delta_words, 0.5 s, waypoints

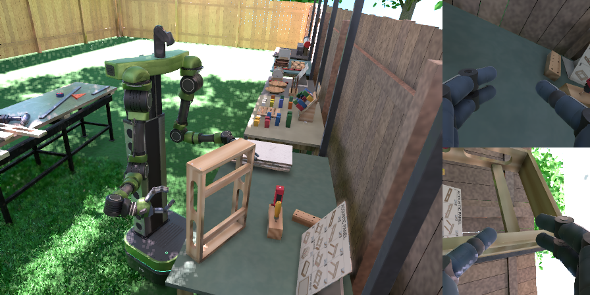R -185 791 1043, 88 -42 22, -46 -87 16, 42, tips 0 -30 145, 12 29 146, -12 29 146. L 263 883 1599, 87 36 -35, -22 -35 -91, 42, tips 0 30 145, 12 -29 146, -12 -29 147. Base. Camera 1867, 3 46 89, 100 -6 0

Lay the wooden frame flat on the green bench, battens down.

R right 18 down 36 away 3 tipaway 37 cw 3 tipright 8 open 1t500500500i500500500m500500500 L left 57 up 5 near 141 tipnear 2 cw 9 tipright 16 close 1t500500500i500500500m500500500 B500500500
